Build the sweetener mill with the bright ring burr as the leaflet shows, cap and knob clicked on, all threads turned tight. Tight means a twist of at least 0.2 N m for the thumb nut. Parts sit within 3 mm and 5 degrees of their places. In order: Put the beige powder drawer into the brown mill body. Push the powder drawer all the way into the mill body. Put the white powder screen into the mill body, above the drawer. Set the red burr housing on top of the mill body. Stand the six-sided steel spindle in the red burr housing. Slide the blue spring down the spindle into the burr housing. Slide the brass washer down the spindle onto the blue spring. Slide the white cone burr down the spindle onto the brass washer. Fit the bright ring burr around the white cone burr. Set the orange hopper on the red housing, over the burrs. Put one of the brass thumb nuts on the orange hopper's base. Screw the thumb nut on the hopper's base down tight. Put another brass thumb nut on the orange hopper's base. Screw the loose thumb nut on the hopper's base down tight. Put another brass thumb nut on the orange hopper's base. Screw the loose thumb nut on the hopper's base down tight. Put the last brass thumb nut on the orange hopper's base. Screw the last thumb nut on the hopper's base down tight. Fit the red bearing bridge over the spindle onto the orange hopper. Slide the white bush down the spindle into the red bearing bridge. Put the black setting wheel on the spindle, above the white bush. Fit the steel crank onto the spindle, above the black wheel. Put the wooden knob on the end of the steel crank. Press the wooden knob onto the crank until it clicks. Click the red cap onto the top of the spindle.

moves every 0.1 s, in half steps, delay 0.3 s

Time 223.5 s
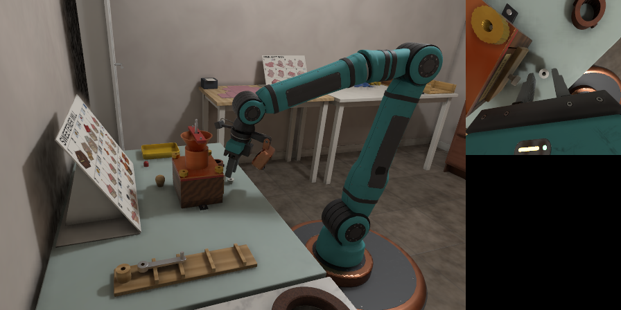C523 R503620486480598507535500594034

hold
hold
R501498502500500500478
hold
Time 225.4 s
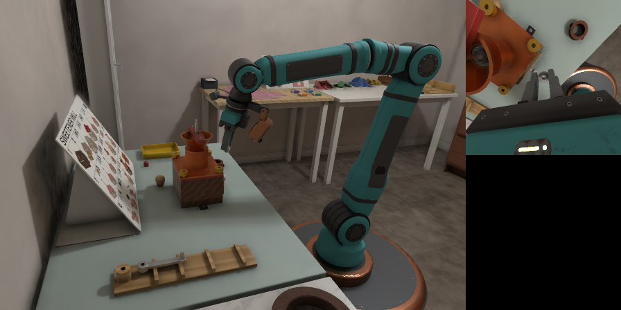C523 R498592482480598507535500594020

R442410464
R433414459
R433422459500502500500
R443448464
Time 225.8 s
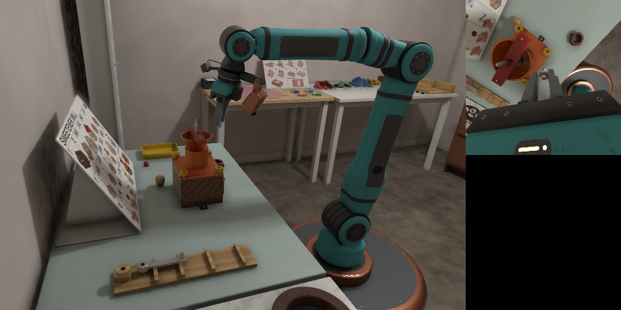C523 R492572478480598507535500594020

R454480470
R469514480
R480532488
R492528495
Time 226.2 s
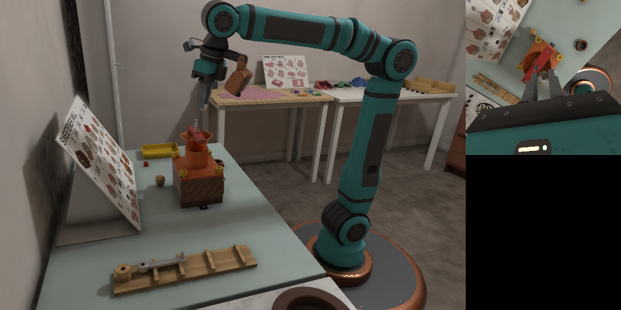C523 R480558471481598507536500593020

hold
R502502499
hold
hold
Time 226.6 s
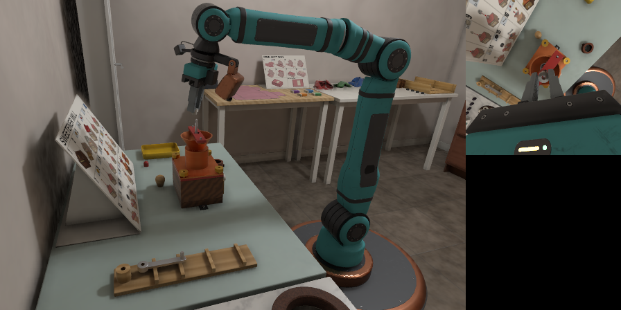C523 R475563468480598507536500593020

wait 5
R509500496
R515504494
R515502494
hold
hold
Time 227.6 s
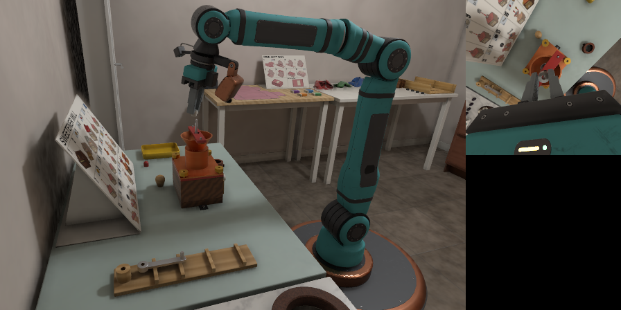C523 R476563468480598507536500593020

hold
hold
R503504501
R503508501
R503512501
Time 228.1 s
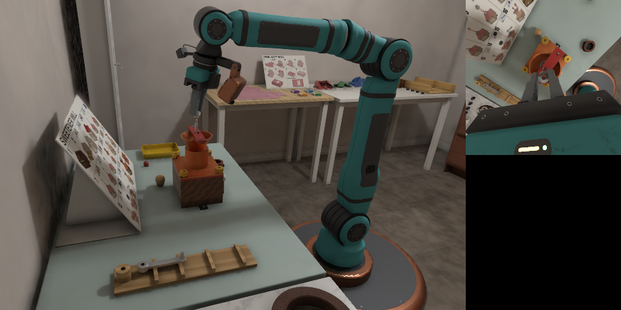C523 R477563467480598507536500593020

R503510501
R503510501
R502510499
R502512499
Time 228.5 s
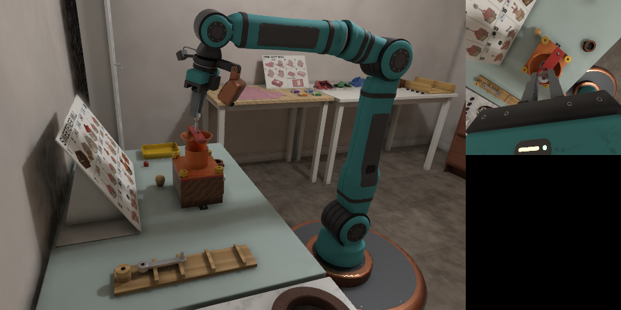C523 R477565467480598507536500593020

R502508499
R503504501
hold
hold
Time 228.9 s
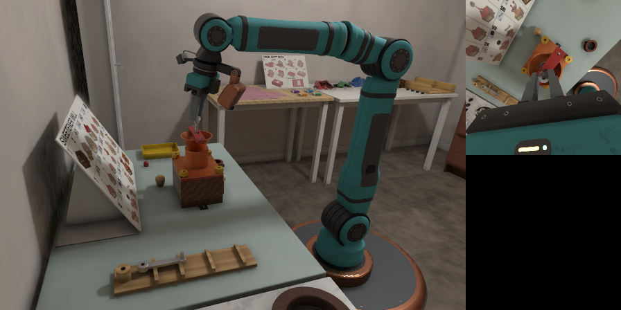C523 R477568467480598507536500593020

R503510501
R503522501
R503530501
R503528501
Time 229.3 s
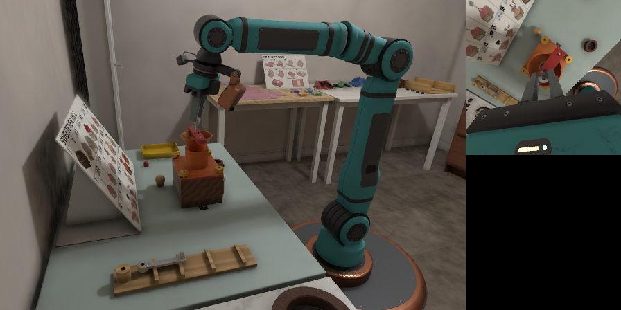C523 R477568467480598507536500593020

R502518499
hold
hold
hold
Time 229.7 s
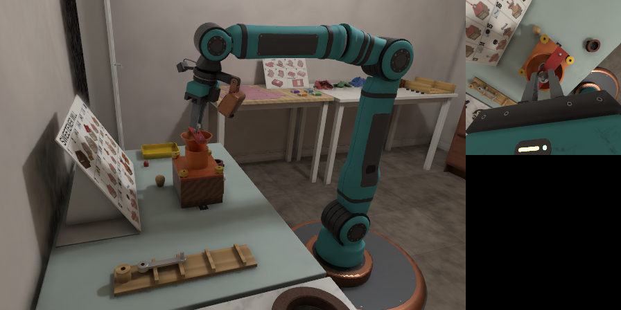C523 R477574467480598507536500593020

R503498501
R503502501
R503506501
R503510501
R503512501
R503512501
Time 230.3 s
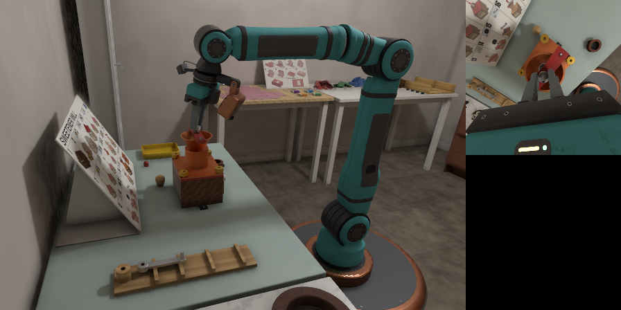C523 R477574467480598507536500593020

R502508499
R502504499
hold
hold
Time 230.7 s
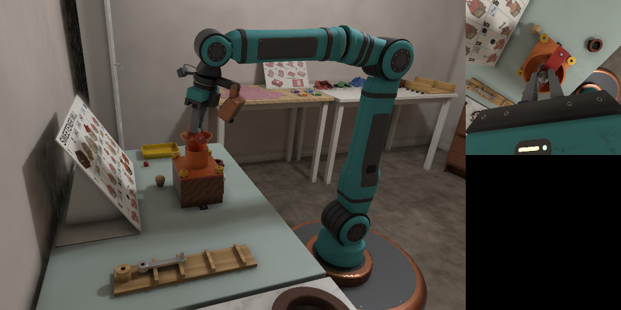C523 R477577467480598507536500593020

R502498499
hold
hold
R503498501
hold
hold
R503498501500500500514
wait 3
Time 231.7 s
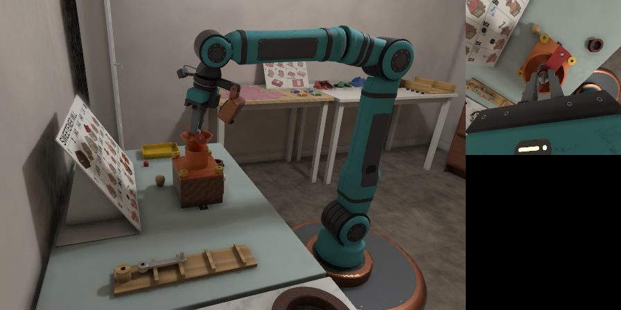C523 R477577467480598507536500593020

R504486499
R507464497
R510446498500502500500
R511436500500504500500
R498450511499510498500
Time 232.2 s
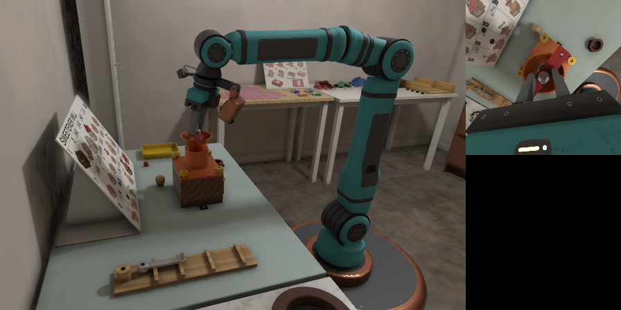C523 R477576467480598507536500593034

R478478530499522498500
R451510555498538496500
R429532575497552495500
R412542590497562495500
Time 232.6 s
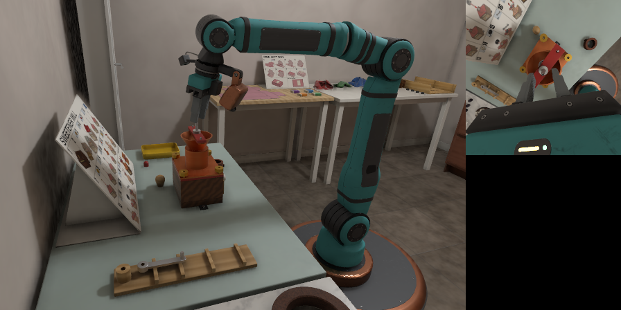C523 R478567467481598508538500592034

R406546598497568495500
R406546600496570495509
R405546601496570496500
R405546600494570498510
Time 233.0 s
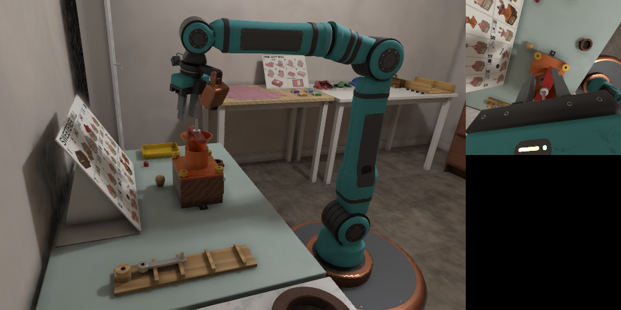C523 R467571479487599511563500578034

R405546598494570498500
R404548596496570500509
R404548595496570499500
R403546596496570501500
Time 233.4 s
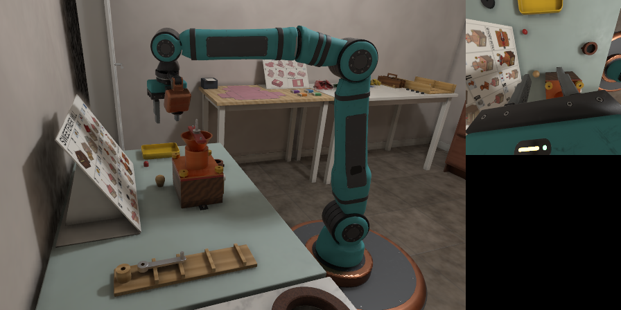C523 R450580497495599511590500544053

R403546597494570501500
R403546595494568502500
R400548590494564503500
R397552583496558503500
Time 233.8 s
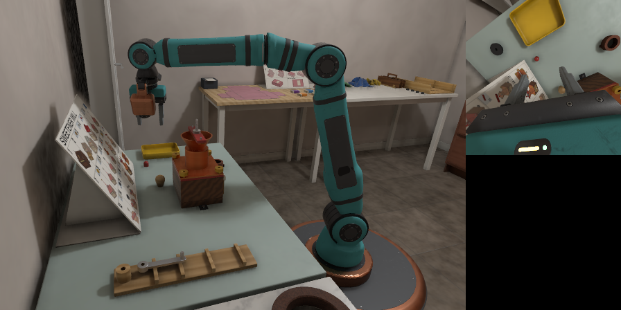C523 R432589514501600509600499501062

R395558573497552503500
R401560553497546503500
R417558527497538504500
R438556491498536504500
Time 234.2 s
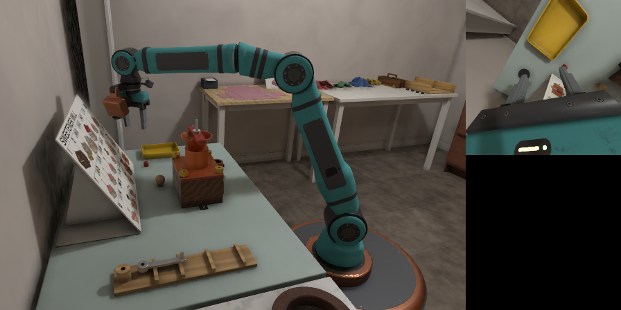C523 R414598531503600504592499461062

R460560453498540504500
R475560436498538504500
R486556443498530504500
R495540465500518503500
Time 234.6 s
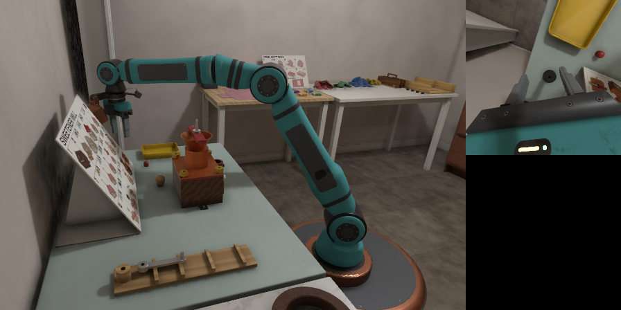C523 R396610536502600501577499436062

R501520484
hold
R501498498
hold
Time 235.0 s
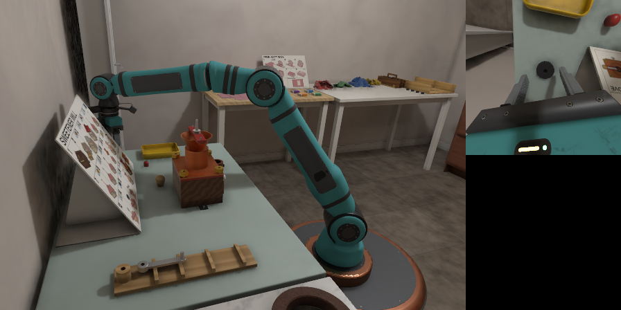C523 R394619528501600500565500424062

hold
hold
hold
hold
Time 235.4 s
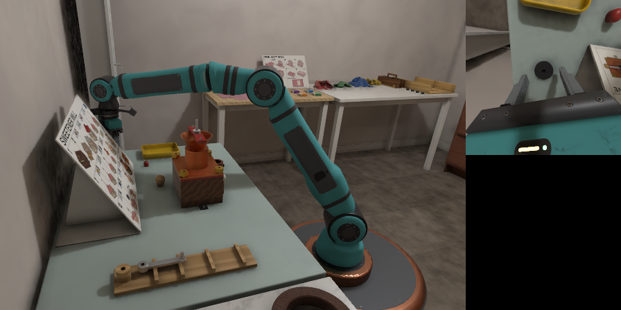C523 R393620527500600500564500423062

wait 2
R503512497
R501526496
R501534496
R501532498
hold
R503508500
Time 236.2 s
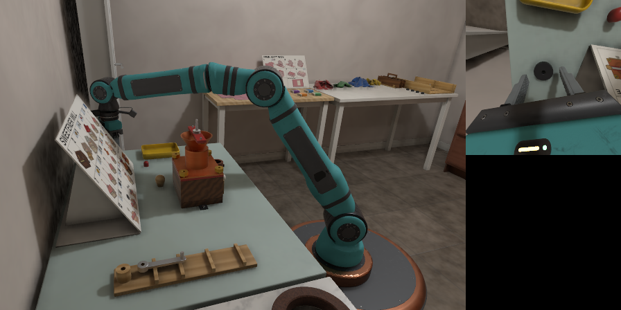C523 R394623527501600500564500423062

R503498500
R503496500499500502468
hold
hold
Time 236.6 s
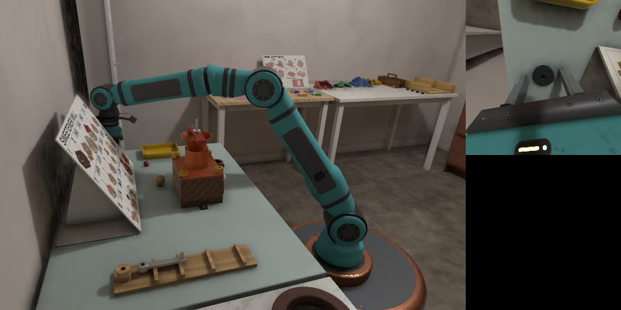C523 R393627527501600500564500423062

hold
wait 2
R506476500
R512452505
R534426515
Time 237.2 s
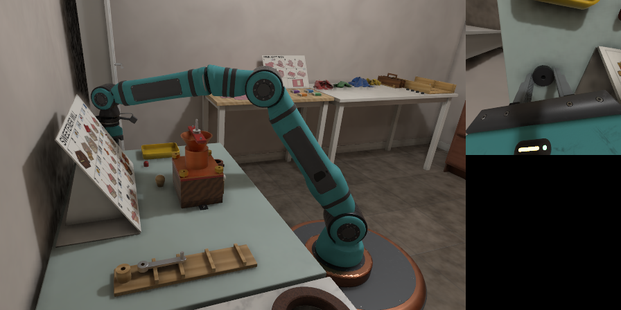C523 R393627527500600500564500423040

R558414528
R586406525500502500500
R603400514
R614402488
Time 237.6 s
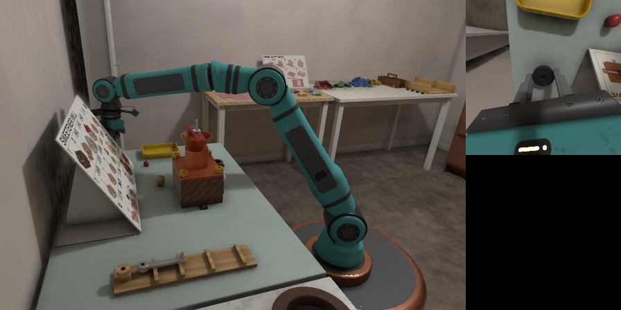C523 R397619528500600500564500423040

R616408466
R611418441
R606424425
R599428411
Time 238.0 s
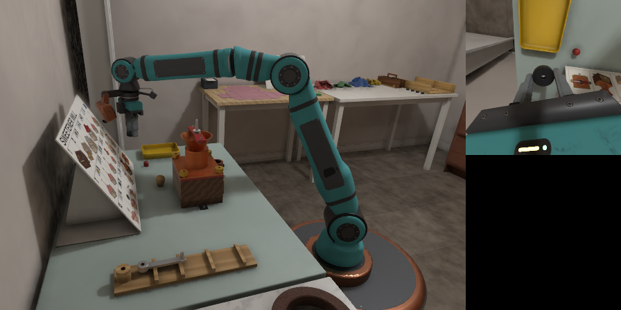C523 R417600528500600500564500423040

R599430405
R597430401500502500500
R597430401
R597430401
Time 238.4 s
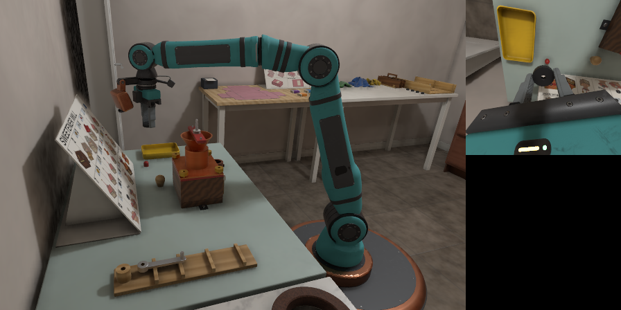C523 R433589516500600500564500423040

R595432402
R595432402
R596432400
R596432400
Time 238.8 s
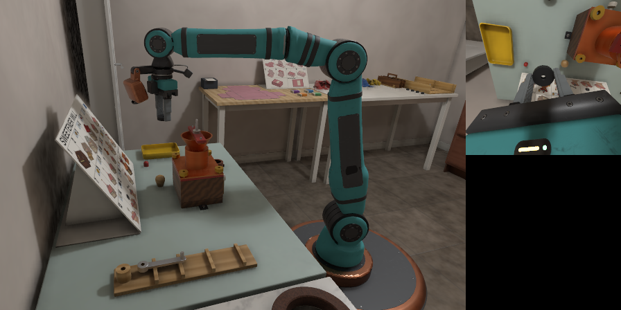C523 R450577499499600501563501422040

R595436402498502499500
R581454409
R564478421
R542506441
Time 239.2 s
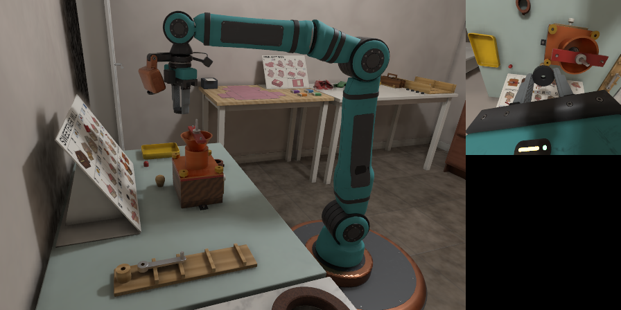C523 R467566481499600501563501422040

R526522462
R512522482
hold
hold
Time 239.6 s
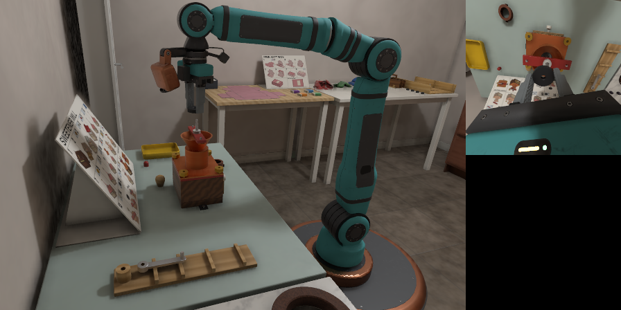C523 R477563468500600500562501422040

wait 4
R503498500
hold
hold
R502502501
R503506502
R503510502
R503510502
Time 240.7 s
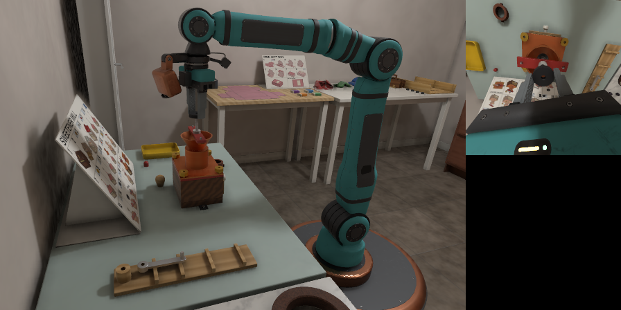C523 R478565466500600500562500422040

R503510502
R502510501
R503512500
R503512500
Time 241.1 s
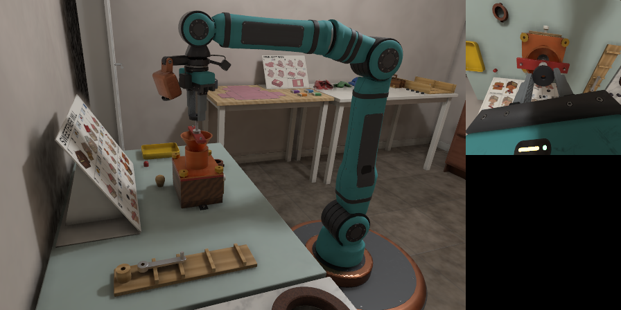C523 R478567467500600500562500422040

R503510500
hold
hold
hold
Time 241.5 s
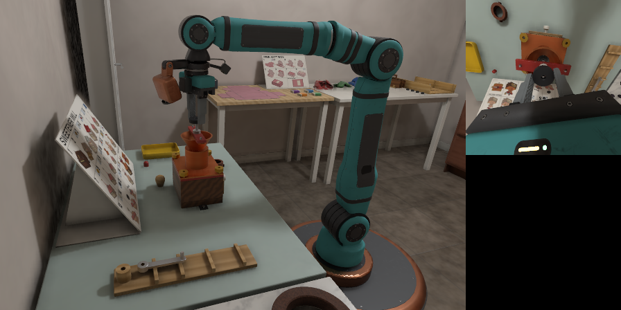C523 R478570467500600500562500422040

R503514500
R503528500
R502526501
hold
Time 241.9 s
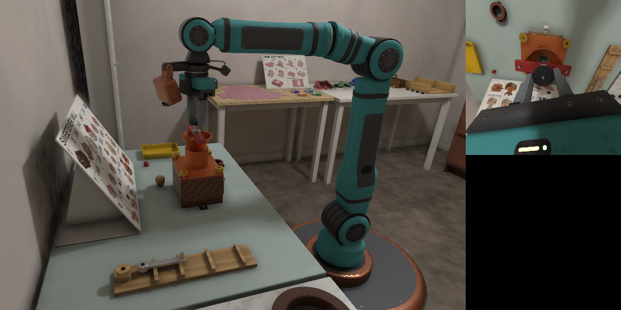C523 R478571467500600500562500422040

hold
hold
R503498500
hold
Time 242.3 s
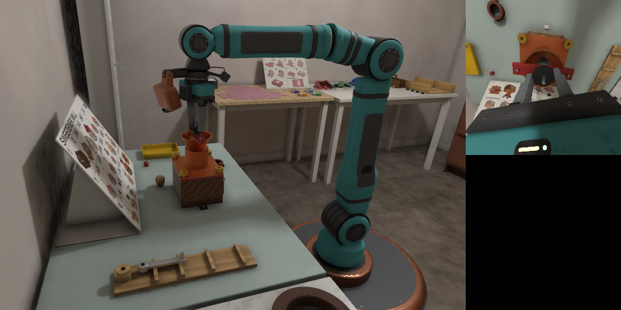C523 R478575467500600500562500422040

R503502500
R503504500
R503504500
hold
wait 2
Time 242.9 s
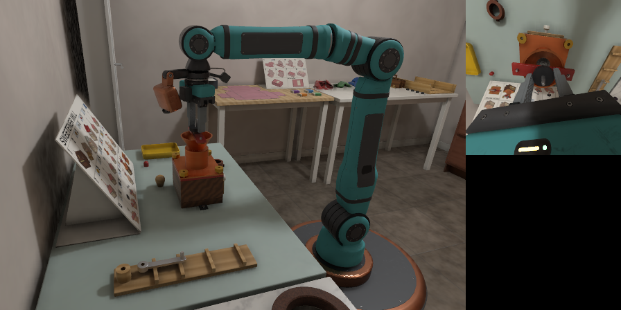C523 R478575467500600500562500422040

R502500501500500500513
hold
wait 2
R503492500
R503474500
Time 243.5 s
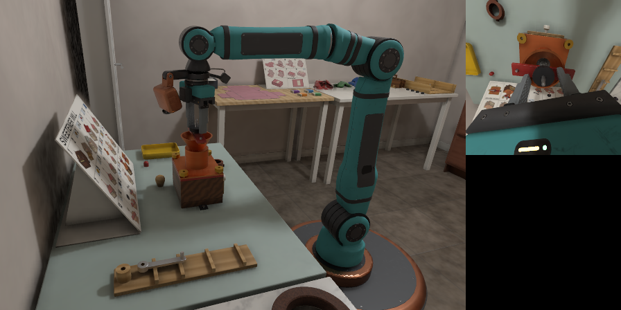C523 R478576467500600500562500422053

R504452498
R502434491
R498432480500502500500
R493448461500504500500
R489476440500506500497
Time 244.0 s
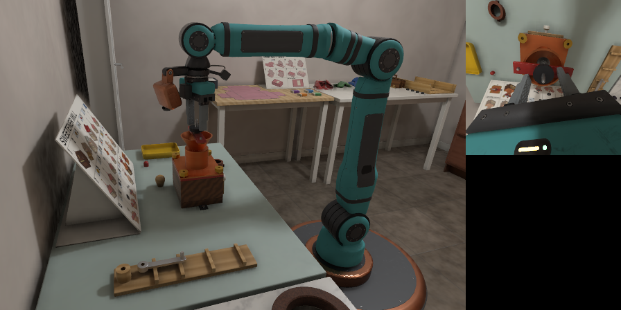C523 R478572467500600500562500422053

R484512416500510500500
R481542400500512500494
R478562385500514500500
R478570379500512500496
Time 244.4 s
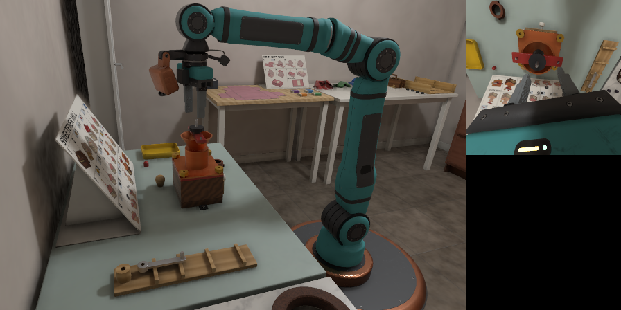C523 R477563461500600500561500420052

R477574376500514500500
R475574377499514502500
R475576377497514501500
R477574377497514501500
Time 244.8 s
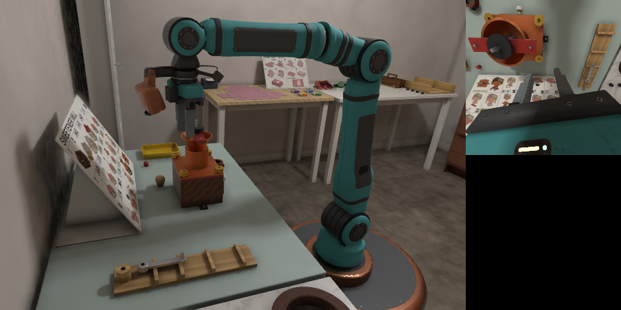C523 R473572442500600501554501416042

R477576377498514499500
R475576376500514500500
R475576376499514502500
R475574375499514502500
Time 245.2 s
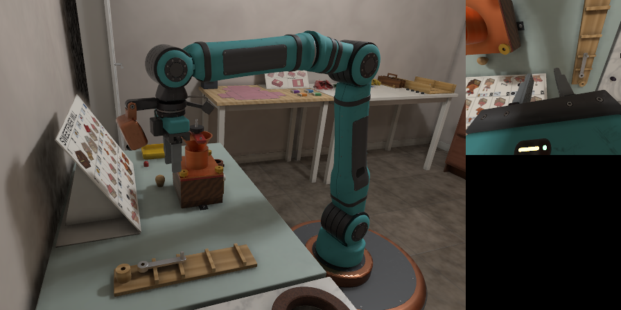C523 R468586419500600501547501412042

R477572380497514501500
R478572389498512499500
R482564415498510499500
R491552445
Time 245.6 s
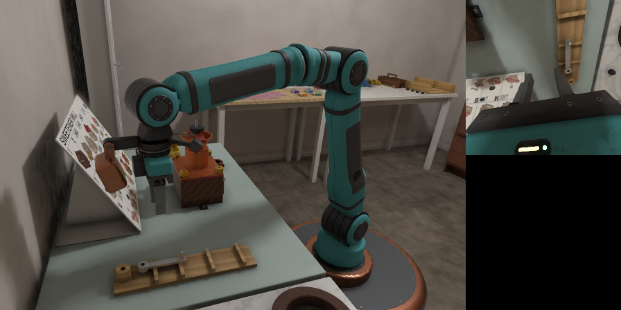C523 R463600397500600501539501408042

R495530477
hold
R500500500
hold
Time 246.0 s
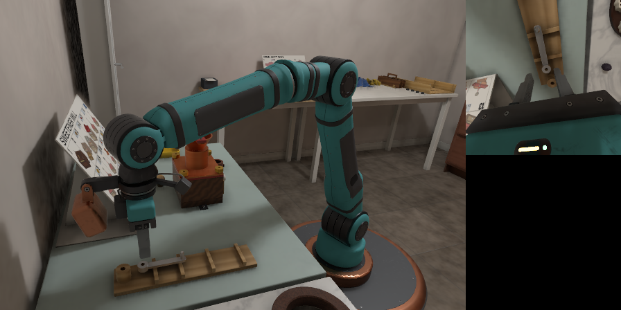C523 R460612380501600501533501406042

hold
hold
hold
R501498504
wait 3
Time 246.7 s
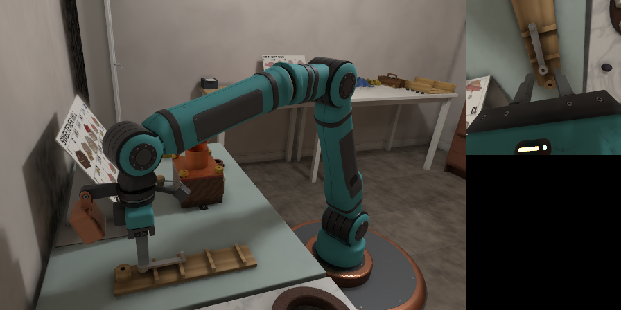C523 R460614379500600500533500405042

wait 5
R500514500
R498532499499502502500
R498544499
R499540502
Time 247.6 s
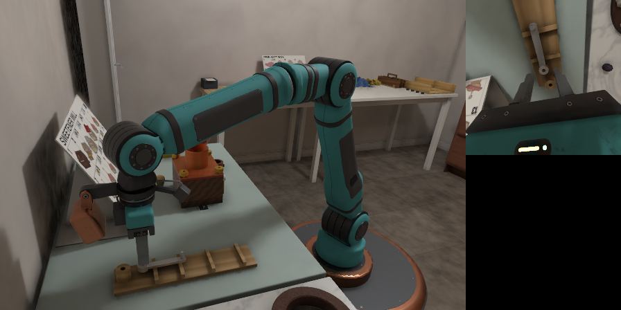C523 R460615379500600500533500405042

R501524503
hold
hold
hold
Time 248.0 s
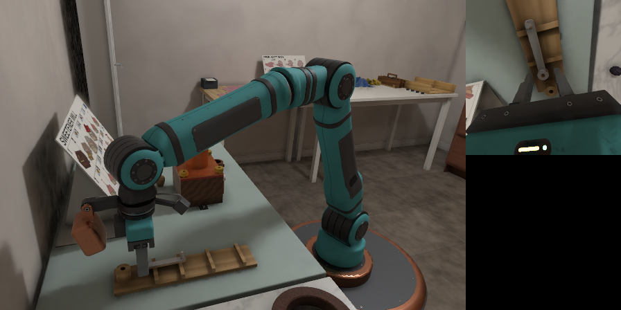C523 R459622379500600500532500405042

R500498500500500500469
hold
hold
R501496503
hold
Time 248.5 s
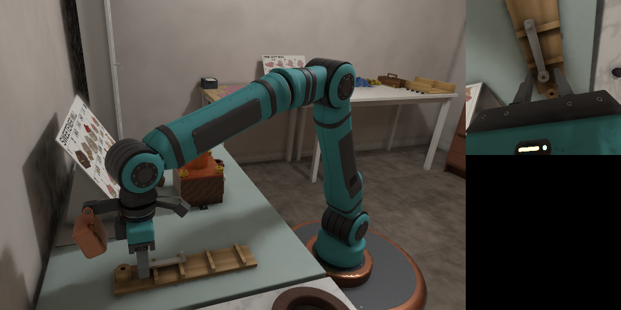C523 R459623379500600500532500405022

hold
R503478505500498500500
R504456512500494500500
R507432534500484500500
R513420560500472500500
R518410582500462500500
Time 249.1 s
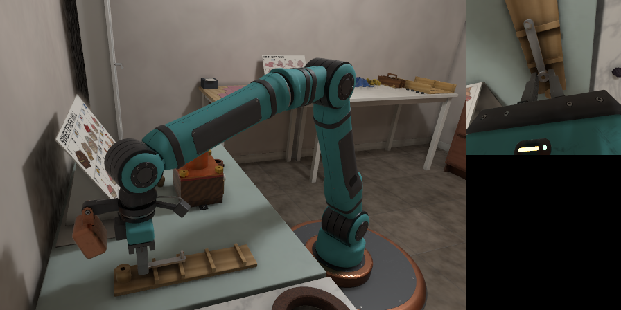C523 R459622379500600500532500405021

R523404597500454500500
R524400602501450498500
R524398606501450498500
R523398604501450498500
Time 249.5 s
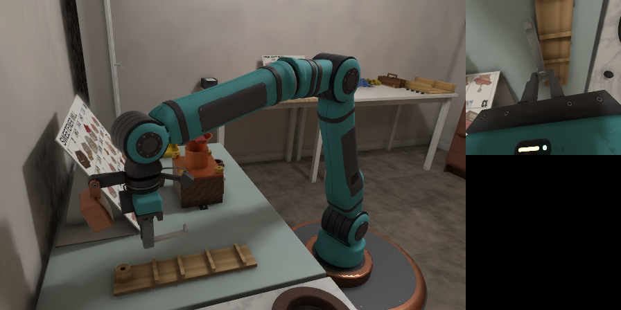C523 R461609388499600500546500411021

R523398605500450500500
R525398605500450500500
R524400606500448500500
R525402607502448499500
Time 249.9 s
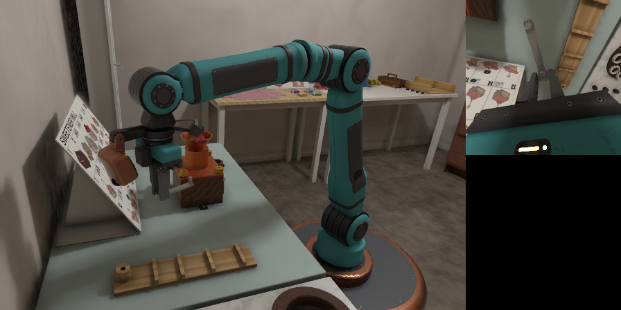C523 R466589408500600500574500432021

R525406611502446499500
R526416616502444499500
R527426623502440499500
R530446629502438499500
